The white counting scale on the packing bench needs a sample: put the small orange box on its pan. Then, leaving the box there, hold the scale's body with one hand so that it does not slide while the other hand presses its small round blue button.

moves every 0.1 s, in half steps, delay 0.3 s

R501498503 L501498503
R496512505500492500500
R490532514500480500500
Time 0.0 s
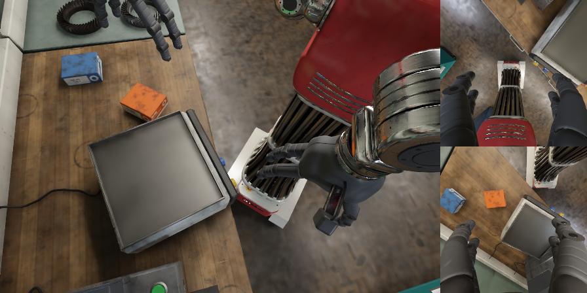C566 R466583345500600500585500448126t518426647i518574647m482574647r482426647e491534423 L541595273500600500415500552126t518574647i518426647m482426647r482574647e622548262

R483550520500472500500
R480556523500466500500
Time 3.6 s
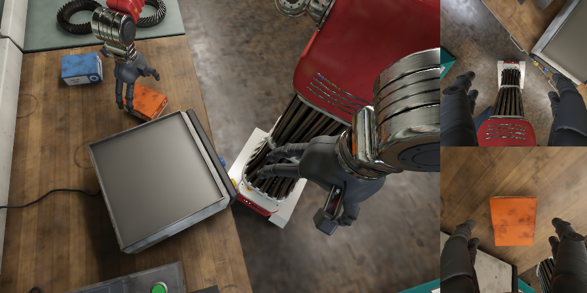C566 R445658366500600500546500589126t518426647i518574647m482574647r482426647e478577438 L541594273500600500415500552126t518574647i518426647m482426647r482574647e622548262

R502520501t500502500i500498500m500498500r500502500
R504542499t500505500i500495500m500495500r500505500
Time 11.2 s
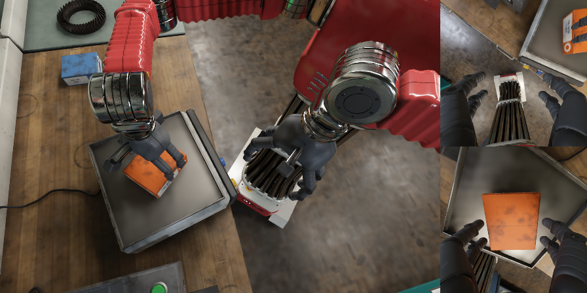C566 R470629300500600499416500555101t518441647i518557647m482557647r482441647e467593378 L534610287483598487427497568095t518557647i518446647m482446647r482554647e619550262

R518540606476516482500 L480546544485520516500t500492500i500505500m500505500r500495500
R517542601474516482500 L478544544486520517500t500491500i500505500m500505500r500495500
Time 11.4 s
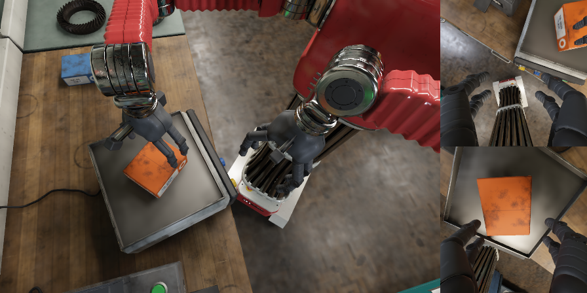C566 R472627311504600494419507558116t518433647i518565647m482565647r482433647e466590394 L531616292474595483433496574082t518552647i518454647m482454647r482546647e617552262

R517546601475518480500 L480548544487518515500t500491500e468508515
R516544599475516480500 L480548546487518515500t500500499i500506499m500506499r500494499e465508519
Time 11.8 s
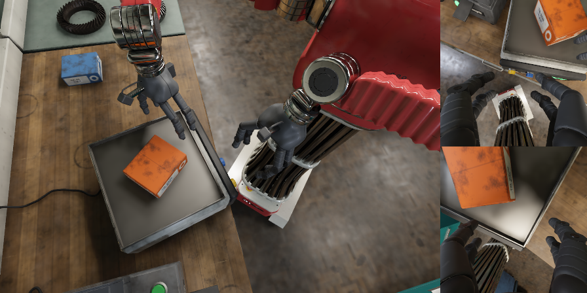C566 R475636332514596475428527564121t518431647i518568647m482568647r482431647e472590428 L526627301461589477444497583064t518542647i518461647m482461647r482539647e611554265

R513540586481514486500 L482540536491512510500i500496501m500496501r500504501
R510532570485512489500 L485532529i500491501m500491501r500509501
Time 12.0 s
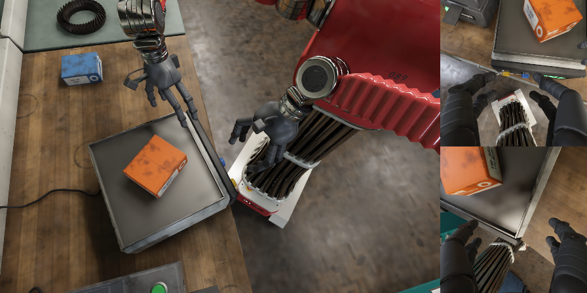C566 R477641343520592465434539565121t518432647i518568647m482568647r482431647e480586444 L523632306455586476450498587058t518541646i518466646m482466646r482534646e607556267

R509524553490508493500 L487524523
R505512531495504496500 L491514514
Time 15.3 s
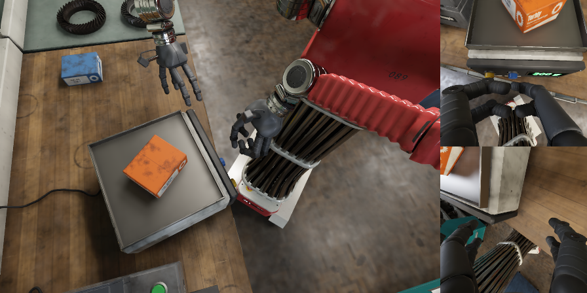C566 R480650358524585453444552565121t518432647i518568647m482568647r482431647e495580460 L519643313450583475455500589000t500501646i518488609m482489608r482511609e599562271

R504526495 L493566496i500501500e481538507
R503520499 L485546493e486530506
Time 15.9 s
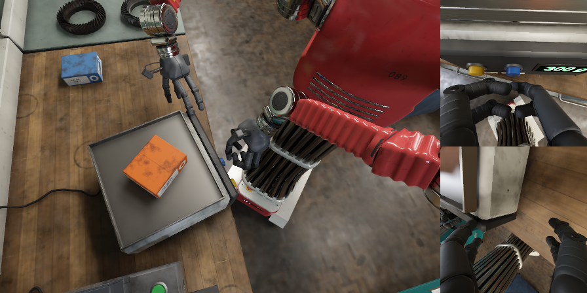C566 R481658355523585452444552564124t519428646i518568647m482568647r482431647e492581457 L516662311450583475455500589000t500500647i518489608m482489608r482511608e594574272

Rt499507502 L484496491
Rt499508502 L498496499
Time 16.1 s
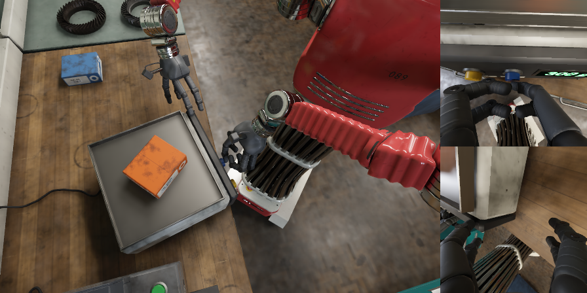C566 R481658355524584452444553564126t519427645i518568647m482568647r482431647e492581457 L514662310450583475455500589000t500500647i518489608m482489608r482511608e593575272

Rt499509503 L517496507
R501494503t499510503 L533496516
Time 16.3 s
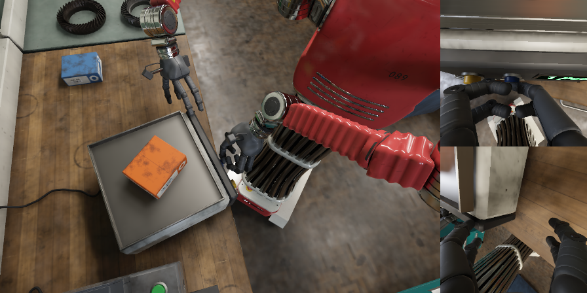C566 R481658355524584451444553564126t519427645i518568647m482568647r482431647e492581457 L513662309450583475455500589000t499499646i518489608m482489608r482511608e593575273

R501476504t499511503 L542494521t501502500
R496458513t499510503 L549486525t500501500
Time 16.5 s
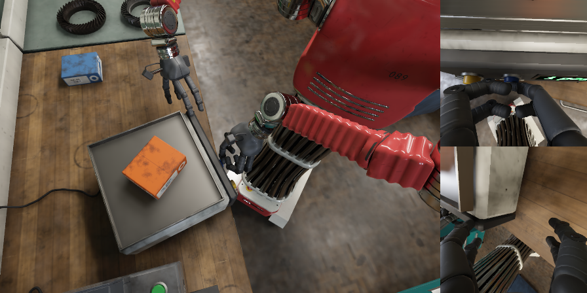C566 R481658355524584451444553564126t519427645i518568647m482568647r482431647e492581457 L514662310450583475455500589000t500499647i518489608m482489608r482511608e593574272

R487448527 L554474529
R478444545t500497499 L558458530
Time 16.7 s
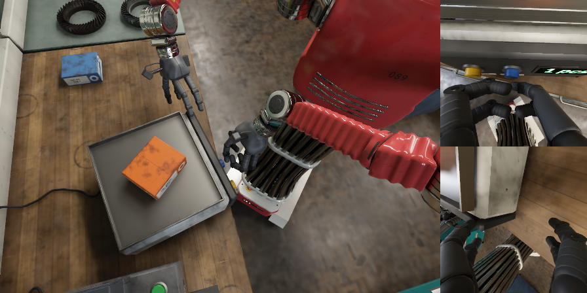C566 R481656355524584452444552565119t518433647i518568647m482568647r482431647e492581458 L518662312450583475455500589000t500500647i518489608m482489608r482511608e594574272

R470448562t500494499 L554444527t500499500
R466456569 L549436525e519450500
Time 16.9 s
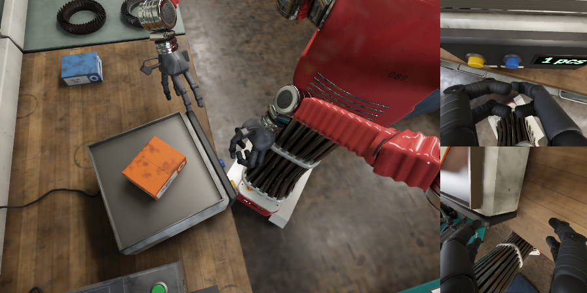C566 R480653357523585452444552565115t518437648i518568647m482568647r482431647e493580459 L522661314450583475455500589000t500501647i518489608m482489608r482511608e595573271

R469464566t500497499 L542442521e515454505
R472470556 L535450517
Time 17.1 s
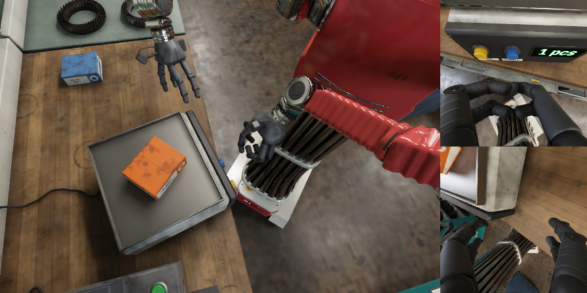C566 R477646364523585453444552565118t518435647i518568647m482568647r482431647e500578464 L530654318450583475455500589000t500500647i518489608m482489608r482511608e597568270

R478476544e522504515 L527460513
R487484527 L518474510
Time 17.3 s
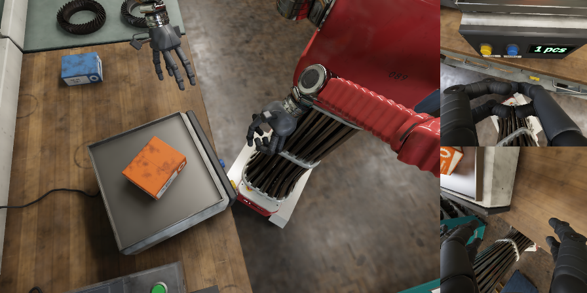C566 R474643370523585452444552565121t518432647i518568647m482568647r482431647e502577465 L533649319450583475455500589000t500500647i518489608m482489608r482511608e598565270

R494492513 L507486504
hold
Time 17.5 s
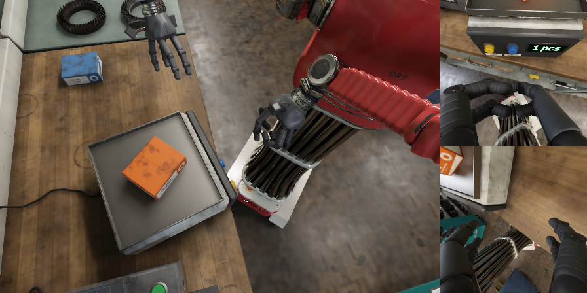C566 R471640375523585452444552565121t518432647i518568647m482568647r482431647e506577468 L537644321450583475455500589000t500500647i518489608m482489608r482511608e600561270

R500498500
hold
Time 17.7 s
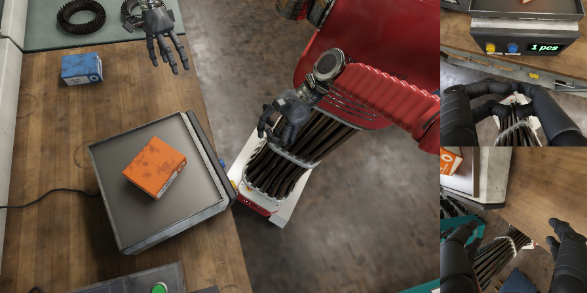C566 R470639378523585452444552565121t518432647i518568647m482568647r482431647e507578469 L538642322450583475455500589000t500500647i518489608m482489608r482511608e601559270

hold
hold
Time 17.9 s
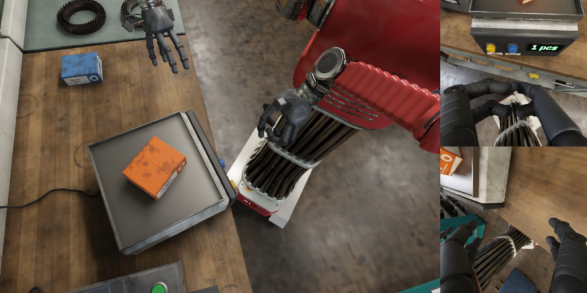C566 R470639378524585453444552565121t518432647i518568647m482568647r482431647e507577469 L538642322450583475455500589000t500500647i518489608m482489608r482511608e601559270

hold
hold
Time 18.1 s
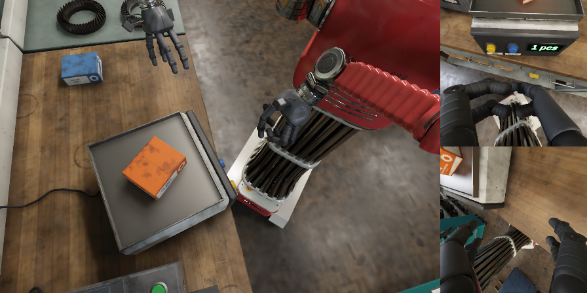C566 R470639378523585453444552565121t518432647i518568647m482568647r482431647e507577469 L538642322450583475455500589000t500500647i518489608m482489608r482511608e601559270

hold
hold
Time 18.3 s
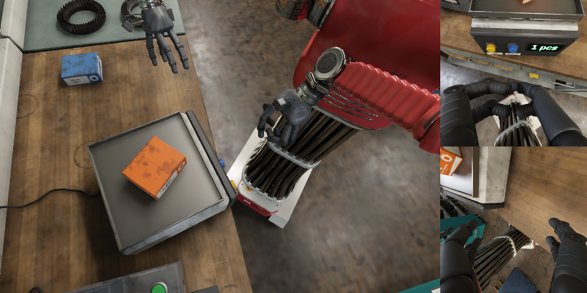C566 R470639378523585453444552565121t518432647i518568647m482568647r482431647e507577469 L538642322450583475455500589000t500500647i518489608m482489608r482511608e601559270

hold
hold
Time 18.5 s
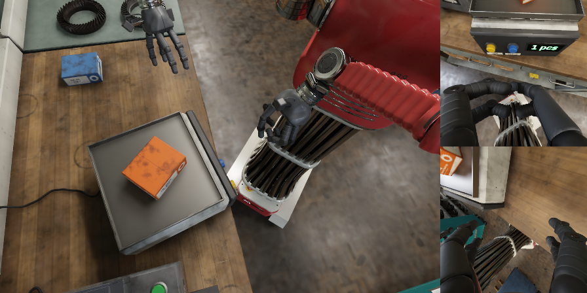C566 R470639378523585453444552565121t518432647i518568647m482568647r482431647e507577469 L538642322450583475455500589000t500500647i518489608m482489608r482511608e601559270

done
